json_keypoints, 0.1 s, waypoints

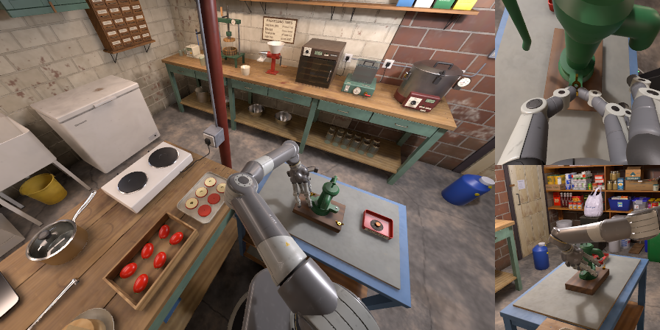R 635 -35 947, -20 -54 -82, -97 25 7, 0, tips 0 -13 175, 30 96 176, 0 8 178, -30 94 177. Base. Camera 18 174 1771, 66 14 -74, 21 -98 0
{"arm": {"points": [659.3, 29.5, 1045.3, 644.7, -38.0, 946.7, 625.4, -33.0, 948.2], "thumb": [0.0, -13.0, 175.0], "index": [30.3, 96.0, 176.1], "middle": [0.0, 8.5, 177.6], "ring": [-30.3, 94.2, 176.7]}, "base": [0.0, 0.0, 0.000]}

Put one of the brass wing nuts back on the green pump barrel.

{"arm": {"points": [660.4, 29.3, 1043.3, 644.6, -38.0, 944.7, 625.4, -32.6, 946.1], "thumb": [0.0, -2.1, 169.9], "index": [30.3, 95.4, 176.4], "middle": [0.0, -9.4, 168.5], "ring": [-30.3, 94.1, 176.8]}, "base": [0.1, 0.0, 0.001]}
